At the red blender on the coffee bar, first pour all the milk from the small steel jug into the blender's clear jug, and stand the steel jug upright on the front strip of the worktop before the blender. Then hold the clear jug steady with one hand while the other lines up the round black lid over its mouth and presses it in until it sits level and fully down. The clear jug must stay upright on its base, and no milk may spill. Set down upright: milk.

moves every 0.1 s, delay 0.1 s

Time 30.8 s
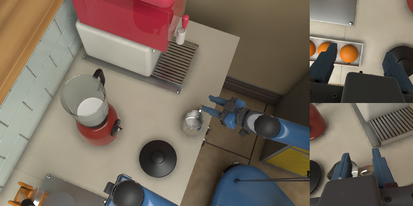C570 R547777352427547549556500583037e669765306 L473770273472595513541500591080e551749236

R447483509500490499500 L534522516504506507500
R448483509500490499500 L538523517504507506500
R449483508499491499500 L539524517504508506500
R449482508499491499500 L540524517504508506500
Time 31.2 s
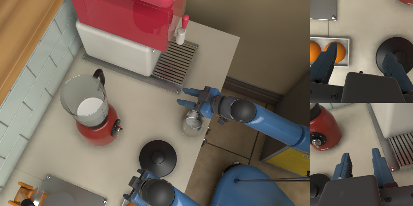C570 R523770356421548538543499590037e645769311 L488780280464591521550500587080e569760231

R449482508500491499500 L539524517504507506500
R449483509500491499500 L537525516504506506500
R448484509499490499500 L536528516505506507500
R449484508499490499500 L534529516506506507500
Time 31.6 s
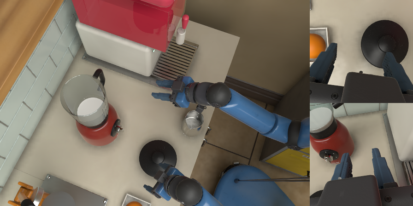C570 R501763359417550526530499595037e621766319 L505791288458585530558500581080e586766224

R455485507499492499500 L530527514506505506500
R462487506499493499500 L526523511505503506500
R471490505500495499500 L520518508504502505500
R480494503500496499500 L514513505503502503500
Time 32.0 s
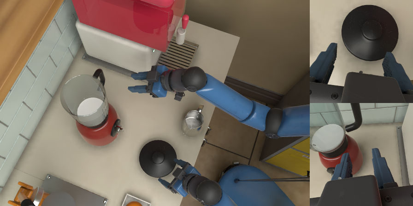C570 R481756362415551515518500598037e602758327 L517802294452578539563500577080e599769215

R490498501 L507507503
hold
R501500500
hold
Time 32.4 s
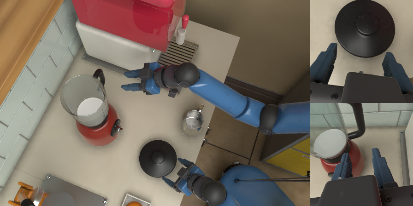C570 R477755363415552513515500599037e597755329 L519805295451577541564500577080e602769212

R499499500500500501503 L499499501
R492497502501501504500 L495501506502500503500
R484495504501502507500 L489504512505500506500
R475492506502503510500 L481506520508500509500
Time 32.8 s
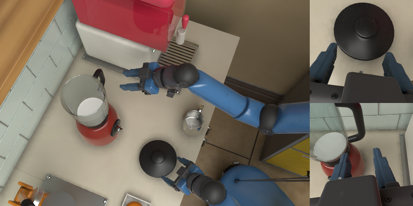C570 R475755363414548514516500599040e596754329 L518805297448574543564500577080e602769213

R469491508502504512500 L476507525510500511500
R469496508502503509500 L478509524509501510500
R473501507501502505500 L482510520507501508500
R478504506 L487511513
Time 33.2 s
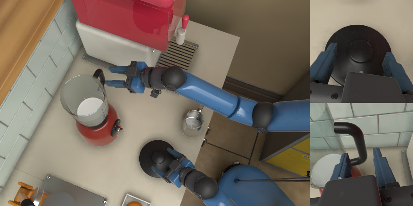C570 R462753366409536519521500598040e591751329 L508809307439560552565500576080e598769216

R483505504 L493511507
R487504503 L496508504
R491502502 L497505503
R496501500
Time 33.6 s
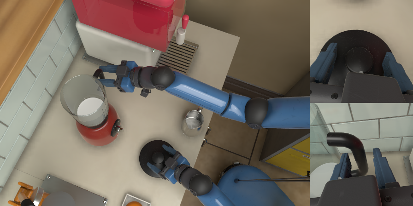C570 R455755368408535520521500598040e584745331 L505813310438558553565500576080e595768220

L500501500
R501500500
hold
hold
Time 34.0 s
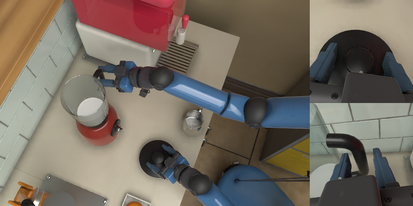C570 R454755368408535520521500598040e583744331 L504814310438558553565500576080e594768221

hold
R500500500500500500460 L500500500500500500460
L500500500500500500460
L500499499500500500460
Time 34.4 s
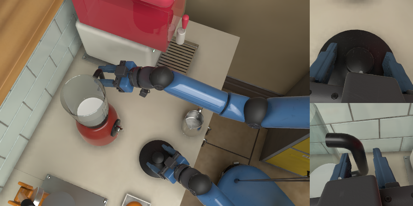C570 R454755368408535520521500598040e584744331 L504814310438558553565500576080e594768221

L501499499500500500460
L501500500500500500460
L500500500500500500490
R500499500 L500500500500500500490
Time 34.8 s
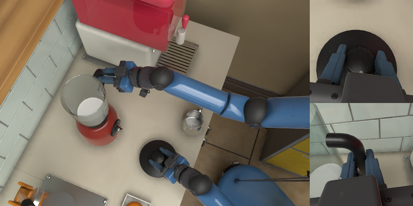C570 R454755368408535520521501598018e583744331 L504814310438558553565500576051e594768221

R500499500501500500500 L500500500500500500490
hold
hold
hold
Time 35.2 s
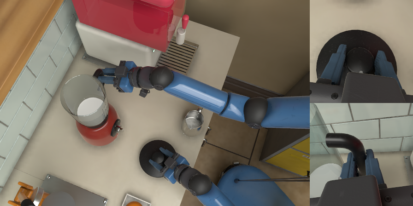C570 R454755368408535520521501598018e583744331 L504814310438558553565500576051e594768221

hold
hold
hold
hold
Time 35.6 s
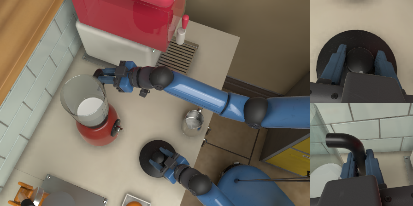C570 R454755368408535520521501598018e583744331 L504814310438558553565500576051e594768221

R499499500
hold
hold
hold
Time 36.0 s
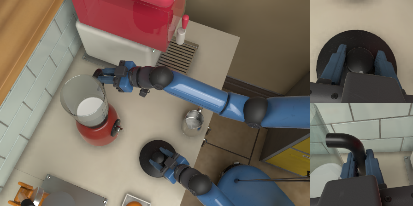C570 R454755368408535519521500598018e583744331 L504814310438558553565500576051e594768221

L500489500
L500475500
L498461501
L497451501
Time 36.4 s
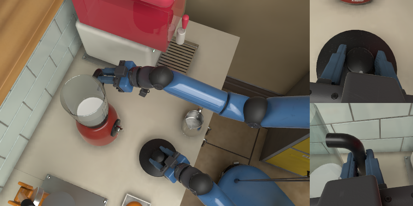C570 R454755368408535519521500598018e583744331 L504807310438558553565500576051e595768220

L493447502
L490448503
L488447505
L487448506
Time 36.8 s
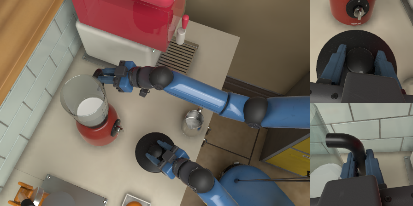C570 R454755368408535519521500598018e583744331 L501784311438558553565500576051e592768223

L486448505
L486448505
L486448505
L486448504
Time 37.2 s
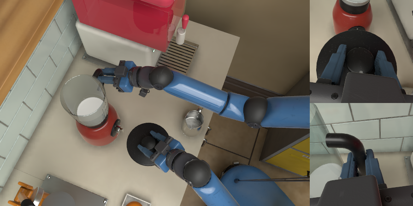C570 R454755368408535519521500598018e583744331 L495761313438558553565500576051e583765231

L486448505
L486448505
L486449505
L486449505
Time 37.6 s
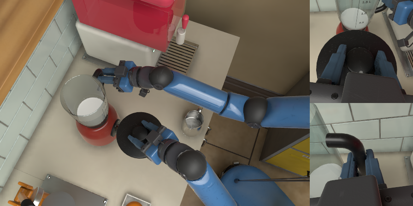C570 R454755368408535519521500598018e583744331 L489739315438558553565500576051e571758241

L485452506
L482458509
L476469514
L471481519
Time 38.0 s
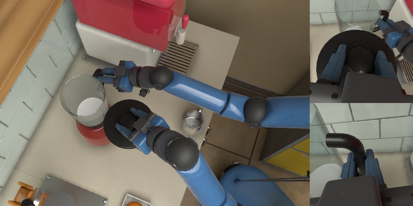C570 R454755368408535519521500598018e583744331 L481719319438558553565500576051e558747251

L465493525501499501500
L461502529
L459506530
L459506530
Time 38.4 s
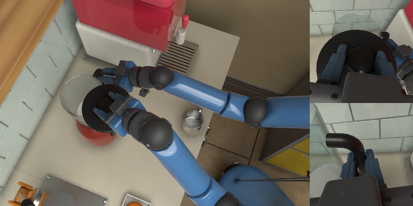C570 R454755368408535519521500598018e583744331 L465717330437558553564500577051e549735258

L463506527
L469505523
L477504518
L484502512
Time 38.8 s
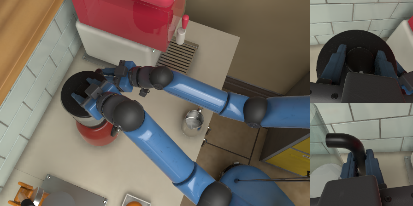C570 R454755368408535519521501598018e583744331 L449720342437557553564500577051e542721263

L492501505
hold
hold
hold
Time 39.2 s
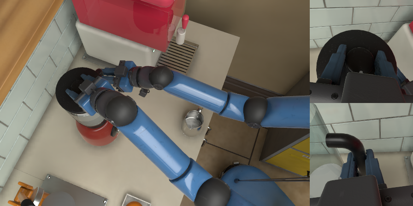C570 R454755368408535519521501598018e583744331 L446720344437557553564500577051e540716265

L500505499
L500510499
L501511499
L501510499
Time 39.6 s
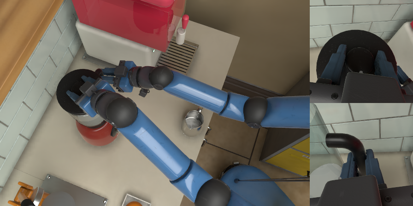C570 R454755368408535519521501598018e583744331 L446723344437557553564500577051e540717264

L501511500
L500512500
R500500500 L500515499
R499501501 L500519499
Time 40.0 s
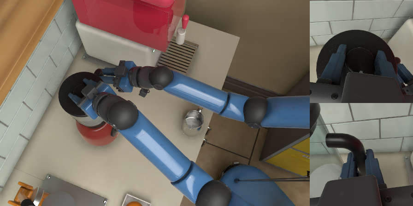C570 R454755368408535519521501598018e583744331 L446728344437557553564500577051e541719264

R498502501 L500528499
R497503501 L500536499
R496503501 L499536499
hold
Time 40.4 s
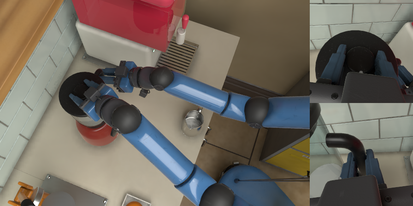C570 R454755368408534520522501598018e583743332 L446729344434551555564500577051e542722263

hold
hold
hold
L499533499
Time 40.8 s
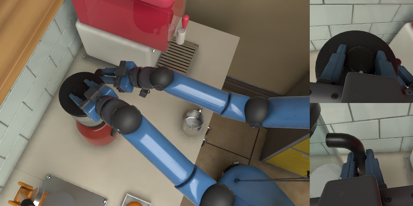C570 R454755368408534520521501598018e582743332 L446729344434551555564500577051e542723262

R496502501 L499526500
R497501501 L499518500
R498500501 L499511499
L499506499
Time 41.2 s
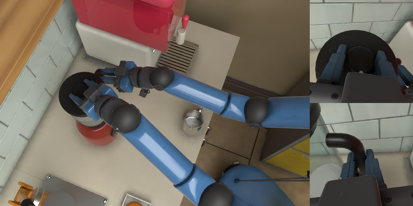C570 R454755368408534520521501598018e583744331 L446729344435553554564500577051e542722263

L500505499
R499500500 L500504499
L500504499498501498500
hold
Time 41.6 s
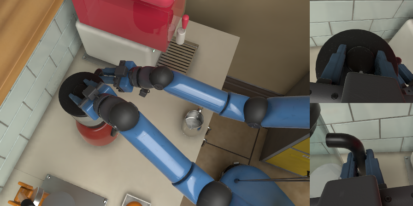C570 R454755368408534519521501598018e583744331 L446729344436556553564500577051e541721263

hold
R499500500501500500522 L500503499499500499534
L500501499
hold
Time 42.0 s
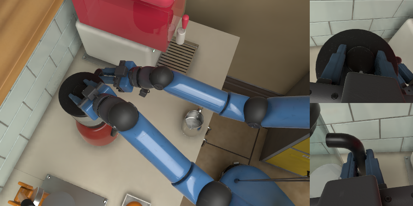C570 R454755368408534519521501598018e583744331 L446729344437556553565500576051e541720263

hold
hold
R502500500 L501500499
R508498498 L504494497
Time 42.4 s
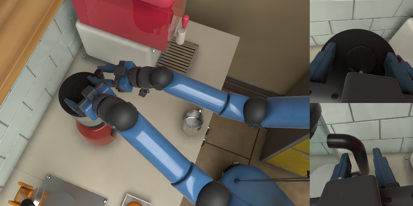C570 R454755368408534520521500598040e583744331 L446729343437557553565500576085e541720263

R516495497 L508487494
R526490494 L517481487
R534487492 L525479479
R539485491 L531482473
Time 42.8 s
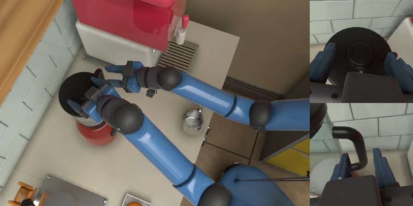C570 R462752366408534520521500598040e589749330 L451723339437557553565500576085e542723262

R540484490 L535488469
R538486491 L533492471
R533489493 L527494475
R525492495 L520495482
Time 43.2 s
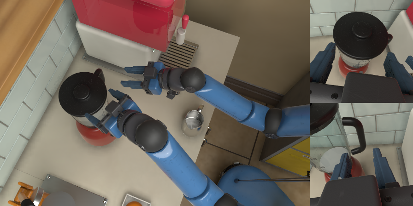C570 R479746362408534520521500598040e601757327 L466718327437557553565500576085e548735257

R517495496 L514497488
R508497498 L507499494
L502500498
hold
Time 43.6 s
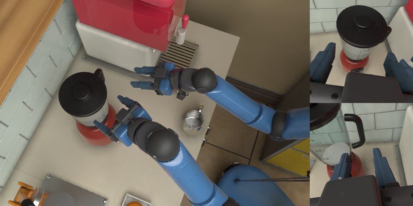C570 R486744361408534520521500598040e606760325 L471717323437557553565500576085e551739255

hold
hold
hold
hold
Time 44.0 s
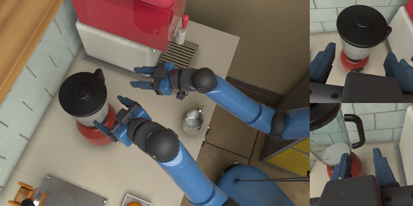C570 R485744361408534520521500598040e606760325 L471717323437557553565500576085e551739255

hold
hold
hold
hold
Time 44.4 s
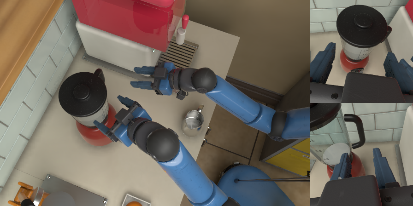C570 R485744361408534520521500598040e606760325 L471717323437557553565500576085e551739255

hold
hold
hold
hold
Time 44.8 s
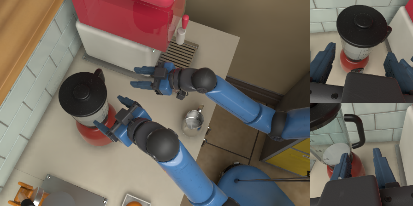C570 R485744361408534520521500598040e606760325 L471717323437557553565500576085e551739255

hold
hold
hold
hold
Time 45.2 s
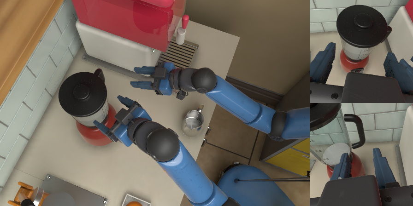C570 R485744361408534520521500598040e606760325 L471717323437557553565500576085e551739255

done
